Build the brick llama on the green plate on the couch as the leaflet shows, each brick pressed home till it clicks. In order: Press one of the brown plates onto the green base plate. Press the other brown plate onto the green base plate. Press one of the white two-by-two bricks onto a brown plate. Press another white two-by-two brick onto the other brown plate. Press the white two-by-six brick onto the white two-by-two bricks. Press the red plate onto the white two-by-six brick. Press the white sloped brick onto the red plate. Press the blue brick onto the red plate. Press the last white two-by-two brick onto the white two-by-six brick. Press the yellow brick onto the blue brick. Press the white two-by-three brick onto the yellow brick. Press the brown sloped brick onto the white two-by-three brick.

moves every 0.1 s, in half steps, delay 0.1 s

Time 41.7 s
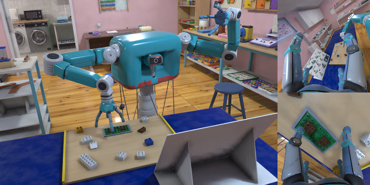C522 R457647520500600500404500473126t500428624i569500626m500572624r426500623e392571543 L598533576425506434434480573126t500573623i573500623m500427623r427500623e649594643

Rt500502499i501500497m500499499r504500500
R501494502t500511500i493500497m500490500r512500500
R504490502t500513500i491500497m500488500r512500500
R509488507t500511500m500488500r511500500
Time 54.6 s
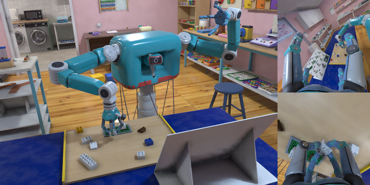C522 R462649506500600500401500490026t500480622i519500622m500520622r480500622e397578536 L598533576425506434434480573126t500573623i573500623m500427623r427500623e649594643

R478500569501476502500
R483502554502482499500
R488504535502488499500
R492506521500494500500
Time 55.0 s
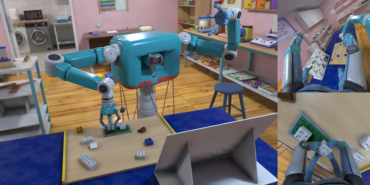C522 R458650518500600500403500475026t500480622i519500622m500520622r480500622e393572540 L598533576425506434434480573126t500573623i573500623m500427623r427500623e649594643

R495504512
hold
hold
hold
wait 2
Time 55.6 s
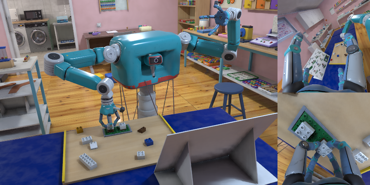C522 R457650519500600500403500474026t500480622i519500622m500520622r480500622e393571541 L598533576425506434434480573126t500573623i573500623m500427623r427500623e649594643

hold
R498500501502498499500
R498504501
R498508501
R498508501
R498510501
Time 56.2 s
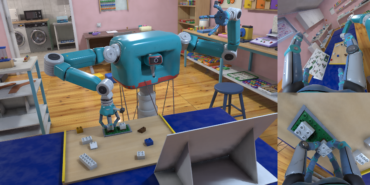C522 R457652519500600501404501473026t500480622i519500622m500520622r480500622e393572541 L598533576425506434434480573126t500573623i573500623m500427623r427500623e649594643

R499510503
R499514503
R499518503
hold
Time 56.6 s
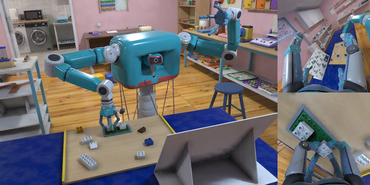C522 R457653519500600500404500473026t500481622i519500622m500520622r480500622e393573541 L598533577425506434434480573126t500573623i573500623m500427623r427500623e649594643

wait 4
R499512503
R499508503
R499502503
R499498503
R499494503
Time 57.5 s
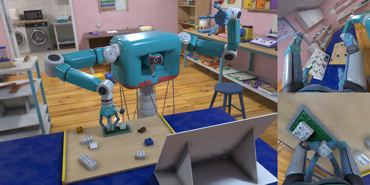C522 R457652519500600501404500474026t500480622i519500622m500520622r480500622e393572541 L598534576425506434434480573126t500573623i573500623m500427623r427500623e649594643

R499490503
hold
hold
hold
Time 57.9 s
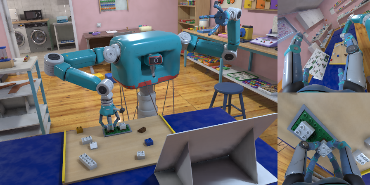C522 R457651519500600501404501474026t500480622i519500622m500520622r480500622e393572541 L598533576425506434434480573126t500573623i573500623m500427623r427500623e649594643

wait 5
R498500501
R498506501
R501510502
R501510502
R500512500
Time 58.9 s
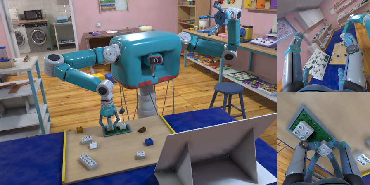C522 R457653520500600501404500473026t500481622i519500622m500520622r480500622e393573541 L598533577425506434434480573126t500573623i573500623m500427623r427500623e649594643

R498516501
hold
hold
hold
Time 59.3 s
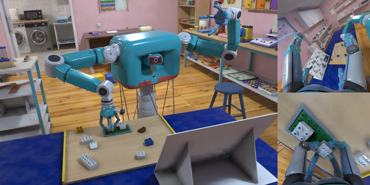C522 R457654520500600500404501473026t500480622i519500622m500520622r480500622e393573541 L598534577425506434434480573126t500573623i573500623m500427623r427500623e649594643

R498502501t500507497i489500495m500488495r512500495
R498498501t500500501i499500500m500499500r501500500
R500496500t500499500i501500500m500501500r499500500
R500494500t500498500i502500500m500503500r498500500
R500488500t500497499i503500499m500503499r497500499
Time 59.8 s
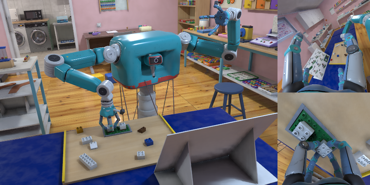C522 R457653519500600501404501474031t500478623i522500622m500522622r478500622e393573541 L598533576425506434434480573126t500573623i573500623m500427623r427500623e649594643

R500482500t500501499i499500499m500499499r501500499
R497478490499500498500t500493500i508500500m500507500r493500500
R490476476499502498500t500485501i515500501m500515501r485500501
R485478455500506500500i515500501
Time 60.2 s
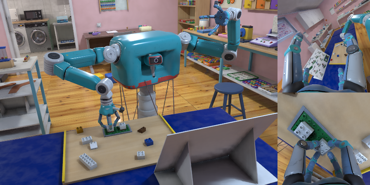C522 R456649517501600500403501474043t500472623i528500622m500528622r472500622e393569542 L598533576425506434434480573126t500573623i573500623m500427623r427500623e649594643

R483480436500510500500i511500501m500511501
R477480418500514500500t500496500r495500500
R472482405498516501500
R470486399498518501500
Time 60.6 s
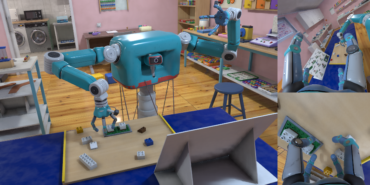C522 R451645500501600500401501484063t500462623i538500623m500538623r462500623e394571540 L598533576425506434434480573126t500573623i573500623m500427623r427500623e649594643

R470490395500518500500
R468494396500518500500
R469498397498518501500
R471500403498516501500
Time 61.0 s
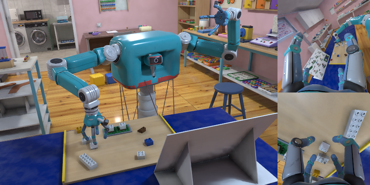C522 R444644477501600501400501498063t500462623i538500623m500538623r462500623e400579533 L598533576425506434434480572126t500573623i573500623m500427623r427500623e649594643

R473504416498514501500
R477510430498512501500
R484514446498510501500
R490514467
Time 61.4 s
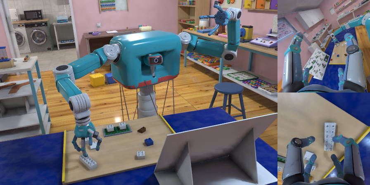C522 R439647461500600501400500507063t500462623i538500623m500538623r462500623e410585526 L598533576425506434434480572126t500573623i573500623m500427623r427500623e649594643

R494514485498502501500
R497508495
hold
hold
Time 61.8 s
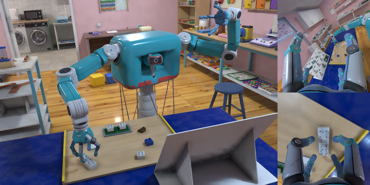C522 R439649459500600501400500508063t500462623i538500623m500538623r462500623e412586525 L598533576425506434434480573126t500573623i573500623m500427623r427500623e649594643

hold
R500506500
R501516497500496500500
R502522496
R502520499
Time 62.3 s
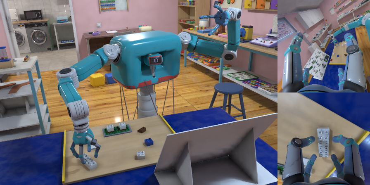C522 R439652458500600501400500506063t500462623i538500623m500538623r462500623e413588525 L598533576425506434434480573126t500573623i573500623m500427623r427500623e649594643

R500516500
R498512501t500504500i496500500m500496500r504500500
R500508500t500512500i488500500m500488500r511500500
R500504500t500512500m500488500r512500500
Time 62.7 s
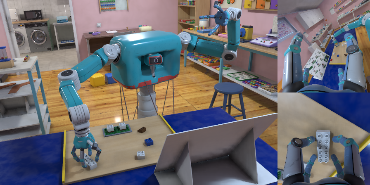C522 R439656458500600501400500506060t500463623i537500623m500537623r463500623e414590525 L598533576425506434434480573126t500573623i573500623m500427623r427500623e649594643

Rt500512500i488500500m500488500r512500500
R499498503t500502499i496500499m500497499r503500499
Rt500508496i487500495m500488495r512500495
Rt500514493i477500490m500479490r521500491
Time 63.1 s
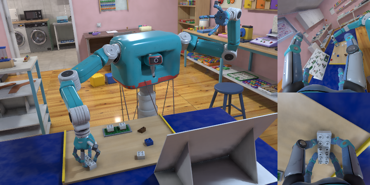C522 R439656458500600501400500506044t500471623i530500623m500529623r471500623e414590525 L598533576425506434434480573126t500573623i573500623m500427623r427500623e649594643

Rt500516493i476500489m500477489r523500490
hold
Rm500479491
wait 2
R501488506
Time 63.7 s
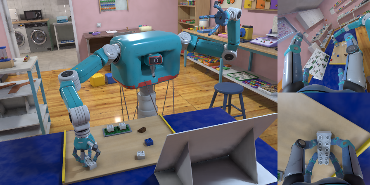C522 R439656458500600501400500506041t500473622i528500622m500527622r472500622e414590525 L598533576425506434434480573126t500573623i573500623m500427623r427500623e649594643

R504480514497498499500
R509476527497490499500
R516474542500482500500
R519474556503474501500
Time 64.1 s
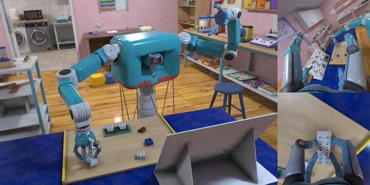C522 R441653462500600499400500501041t500473622i528500622m500527622r472500622e408586527 L598533576425506434434480573126t500573623i573500623m500427623r427500623e649594643

R524476565502468499500
R526478568500466500500
R525480569500466500500
R524482567500466500500
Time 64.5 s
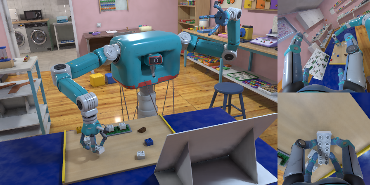C522 R446648476499600500403499477041t500473622i528500622m500527622r472500622e401580532 L598533576425506434434480573126t500573623i573500623m500427623r427500623e649594643

R526484568502464499500
R526486568502464499500
R526486568500466500500
R525486569500466500500
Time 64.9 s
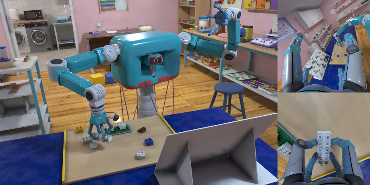C522 R452645490500600500412500452041t500473622i528500622m500527622r472500622e397575536 L598533576425506434434480573126t500573623i573500623m500427623r427500623e649594643

R525488569502464499500
R525490569502466499500
R526492568500466500500
R526494568500466500500
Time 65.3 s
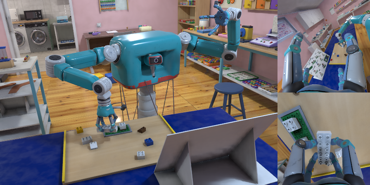C522 R458643505500600500428500431041t500473622i528500622m500527622r472500622e395572538 L598533576425506434434480573126t500573623i573500623m500427623r427500623e649594643

R523498566502468499500
R519504556502472499500
R518508545500476500500
R511510531500484500500
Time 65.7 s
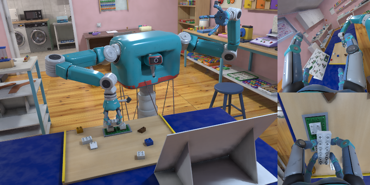C522 R464644519500600500447500415041t500473622i528500622m500527622r472500622e396573538 L598533576425506434434480573126t500573623i573500623m500427623r427500623e649594643

R505510516
R501506506
hold
hold
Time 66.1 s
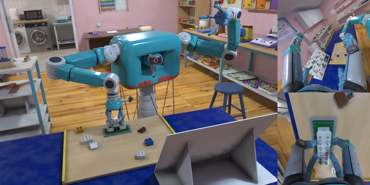C522 R465646521500600500450500414041t500473622i528500622m500527622r472500622e396575537 L598533576425506434434480573126t500573623i573500623m500427623r427500623e649594643

R501498502500498500500
hold
R498498501500500500500
Ri478499490r521499491
